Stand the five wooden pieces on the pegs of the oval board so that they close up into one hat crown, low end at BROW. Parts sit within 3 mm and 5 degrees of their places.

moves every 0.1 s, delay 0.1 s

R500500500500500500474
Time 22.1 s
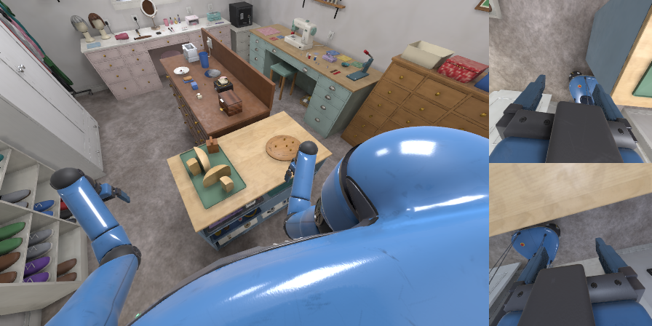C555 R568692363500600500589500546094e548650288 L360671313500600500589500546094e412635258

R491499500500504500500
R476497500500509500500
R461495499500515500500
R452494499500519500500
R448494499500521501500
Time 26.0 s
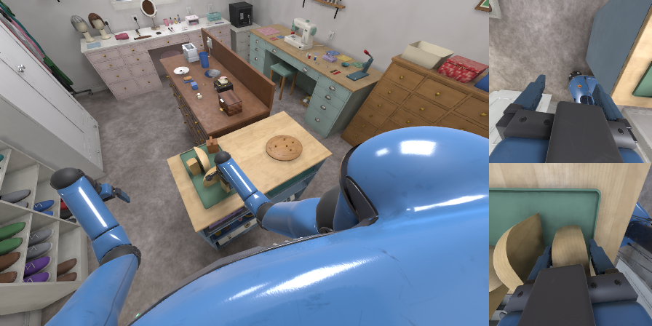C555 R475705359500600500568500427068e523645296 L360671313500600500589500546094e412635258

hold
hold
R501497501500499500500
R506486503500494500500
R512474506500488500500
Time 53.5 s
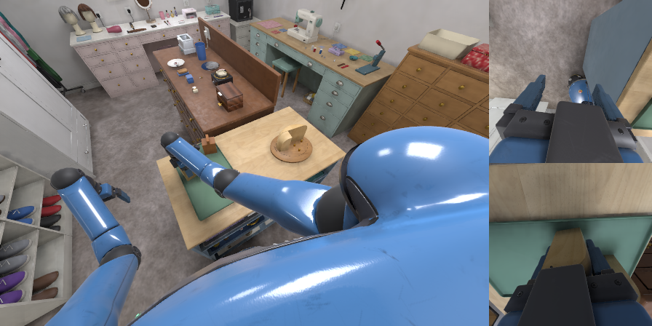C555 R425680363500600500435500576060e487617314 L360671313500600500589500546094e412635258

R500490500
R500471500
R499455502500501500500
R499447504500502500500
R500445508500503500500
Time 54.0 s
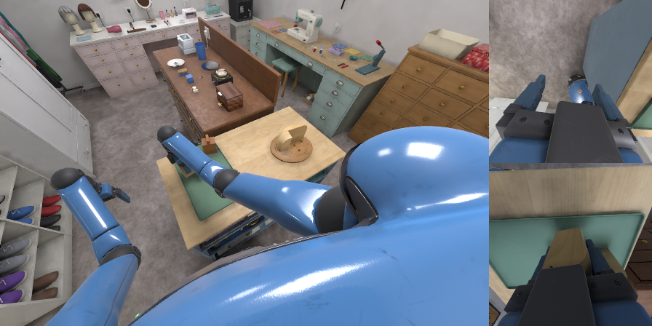C555 R425669364500600500436500577059e487617314 L360671313500600500589500546094e412635257

R500446513499505500500
R505453521499509500500
R514465531500513499500
R527482535500516499500
R537499532500516500500
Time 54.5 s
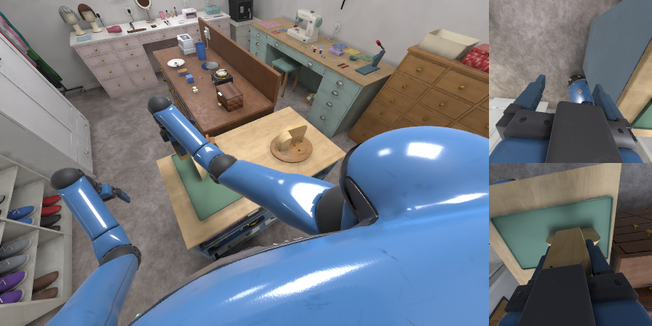C555 R427644374500600500447500585059e485606322 L360671314500600500589500546094e412635258

R545511527500514501500
R548515522500513500500
R548516519500512499500
R548517517501512499500
R549516517501512500500
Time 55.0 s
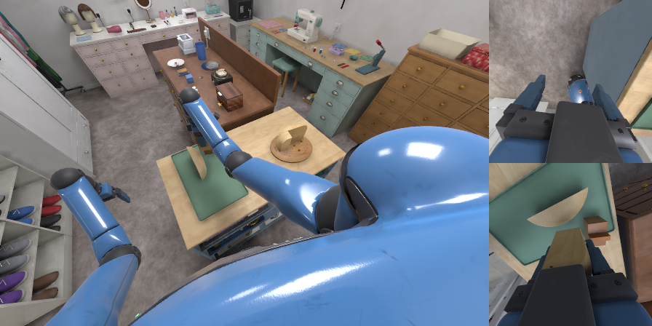C555 R451649388500600499472501596059e497613328 L360671313500600500589500546094e412635257

R550515517500512500500
R550512518500512500500
R551509519500513500500
R551505520500514500500
R550501521500515499500
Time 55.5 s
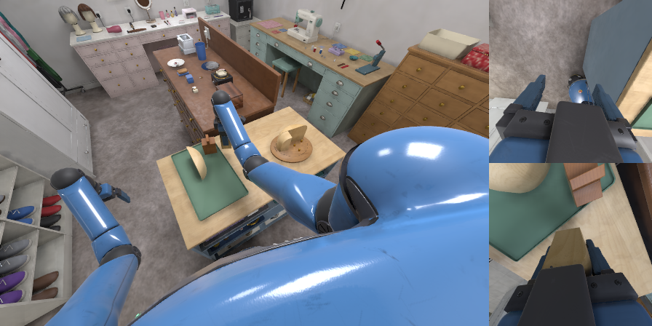C555 R478656399499600500495500600059e513621330 L360671313500600500589500546094e412635257

R549495522500516499500
R549491523500517500500
R548488522500518500500
R548485522500518500500
R548483521500518499500
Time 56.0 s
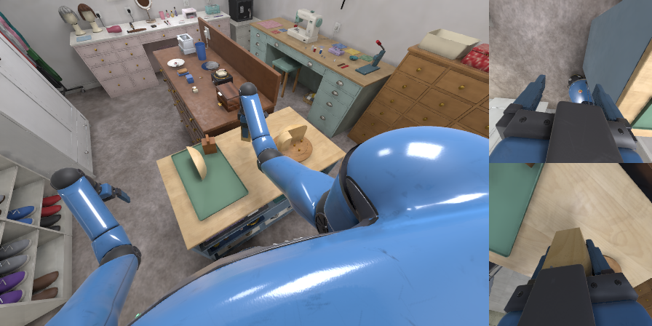C555 R505654411499600499526501596059e525618337 L360671313500600500589500546094e412635257

R548482519500519499500
R548481517501519500500
R549481516501518500500
R550482514500518500500
R552483511500519500500
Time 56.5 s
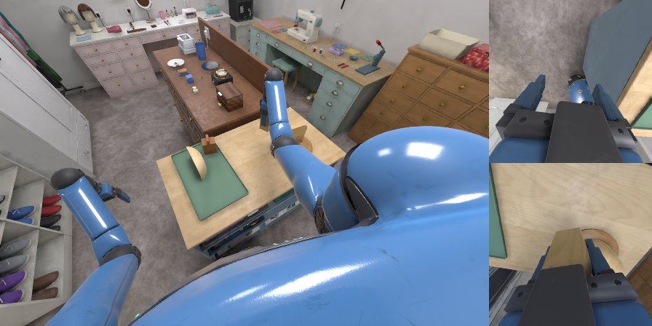C555 R532645422500600500558500581059e538610346 L360671313500600500589500546094e412635257

R553485508500518500500
R553487505500518499500
R553490500500518499500
R553495494500517500500
R552503487500515500500
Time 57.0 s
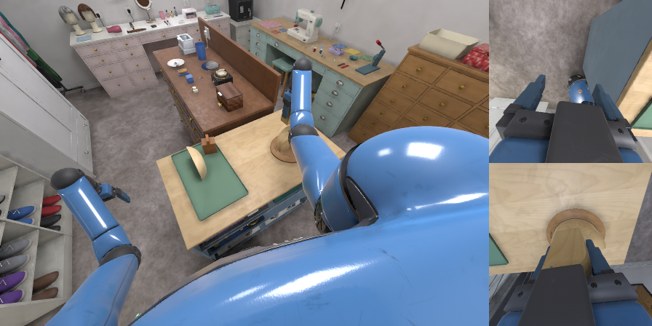C555 R561638426500600500583500556059e552601350 L360671313500600500589500546094e412635257

R549511481500513500500
R542520480500512500500
R533529481500509499500
R521537486500506499500
R510544493500504500500
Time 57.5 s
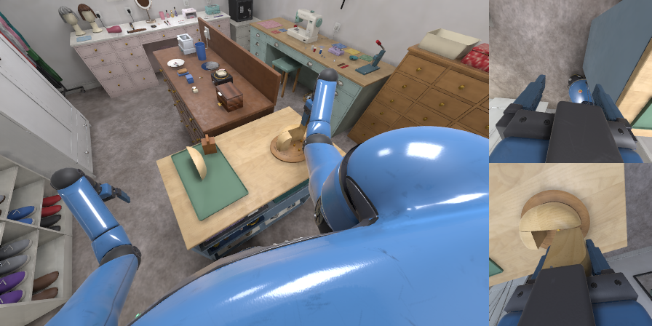C555 R585647418500600500594501534059e564609344 L360671313500600500589500546094e412635258

R502541498500503500500
R497533501
R495523503
R496516503
R497509502
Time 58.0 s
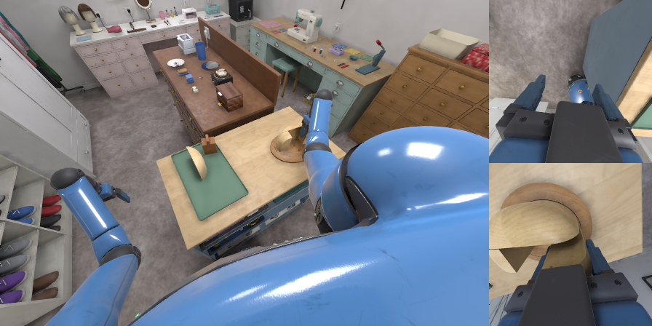C555 R587667416500600499595501530059e564613340 L360671313500600500589500546094e412635257

hold
hold
hold
R500499501
R500500503
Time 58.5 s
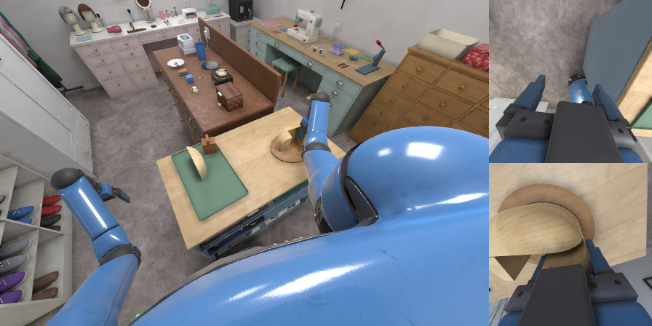C555 R586669417500600500595500530059e564613340 L360671313500600500589500546094e412635257

R499500505
R499500505
R499502503
R500504500
R500504500501500500500
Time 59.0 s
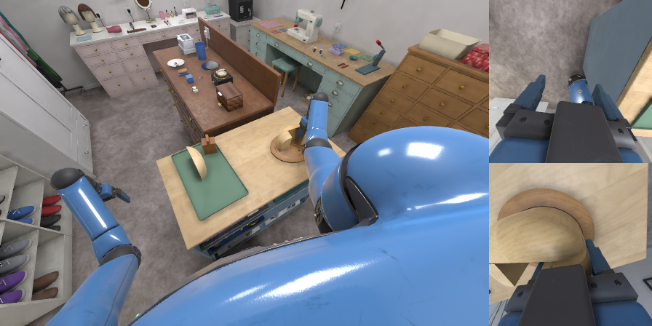C555 R586671419500600499595500530059e564610342 L360671313500600500589500546094e412635257

R500504499
R500504499
R501504499
R501504500
R500504500
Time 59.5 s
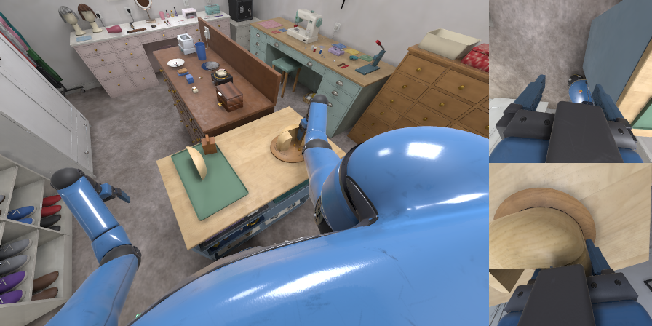C555 R586673419500600500595500530059e564611342 L360671313500600500589500546094e412635257

R500503500
hold
hold
R500500499500500500510
hold
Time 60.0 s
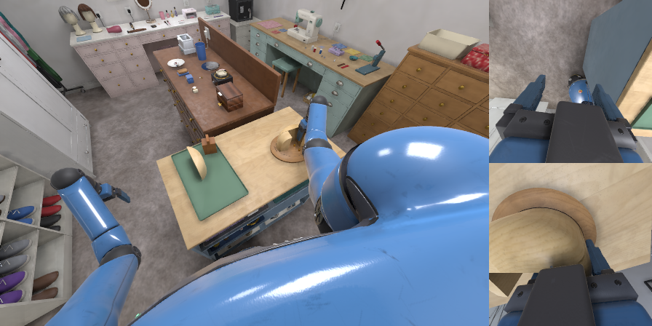C555 R586675419500600500595500530059e564611342 L360671313500600500589500546094e412635258

hold
hold
hold
hold
R500491500
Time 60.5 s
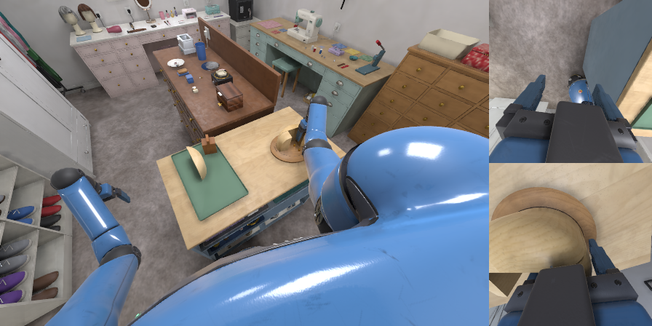C555 R586675419500600500595500530069e564611342 L360671313500600500589500546094e412635258

R500476500
R500465501
R499461501
R496460501499501500500
R492460502
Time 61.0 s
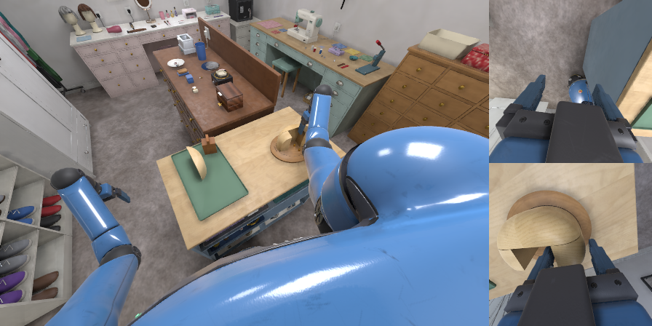C555 R586659419500600500595500530069e564611342 L360671313500600500589500546094e412635258

R480465504500500500500
R464475505500499500500
R452486505499498500500
R447495504499498500500
R446500502500497500500
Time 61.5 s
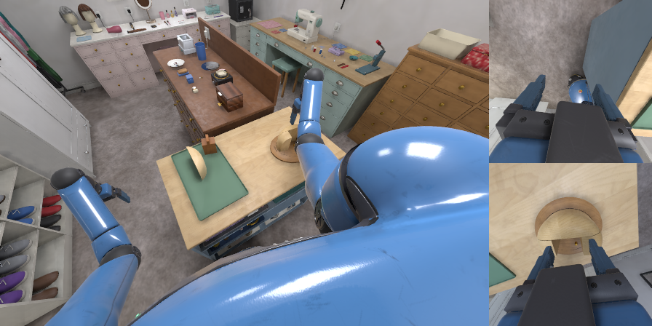C555 R568645422500600500595500531069e557608346 L360671313500600500589500546094e412635258

R447502501500497500500
R447503500500497500500
R447504499500497500500
R447505497500497501500
R447505495500497501500
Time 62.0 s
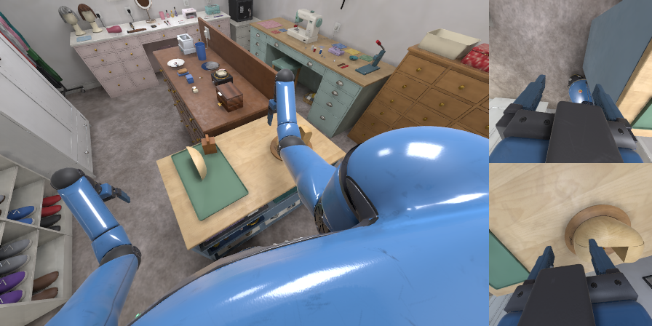C555 R539647421501600500593499536069e542611345 L360671313500600500589500546094e412635258

R447504493
R448504491500498500500
R449504489500497500500
R449504486500497500500
R449504484500497501500
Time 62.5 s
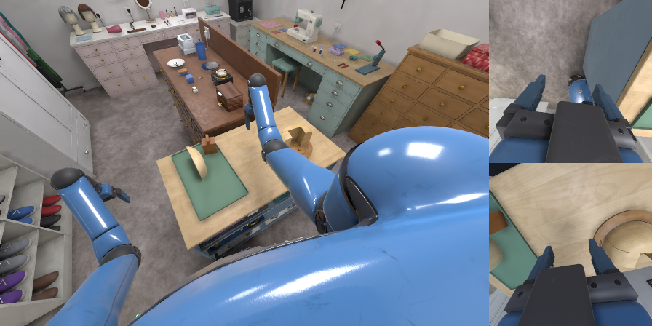C555 R510650416501600500591499541069e528613342 L360671313500600500589500546094e412635258

R450504481500498501500
R451504479500498500500
R451503478500497500500
R452503477
R453503475500498501500
